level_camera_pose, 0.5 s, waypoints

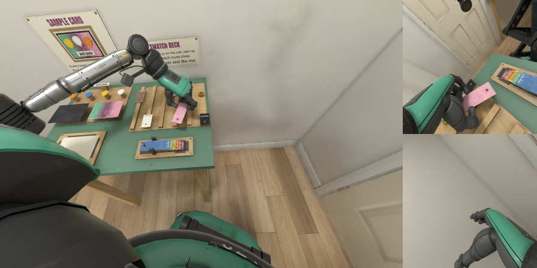R 285 -11 270, -48 4 88, 87 -11 48, 96, tips 15 -12 123, 21 106 124, 4 106 125, -13 107 122, -28 104 102. L -92 380 373, 0 100 1, -95 -1 30, 19, tips 17 -23 106, 17 -70 108, 6 -44 66, -10 -40 59, -21 -40 53. Base. Head 23 47. Camera 1245, -5 82 56, 100 6 0
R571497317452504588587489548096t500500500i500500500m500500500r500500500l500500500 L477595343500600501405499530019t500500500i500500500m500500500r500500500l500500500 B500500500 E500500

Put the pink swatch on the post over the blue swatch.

L470595328499600501443499582004t500498499i500504499m500499499r499499499l500499499
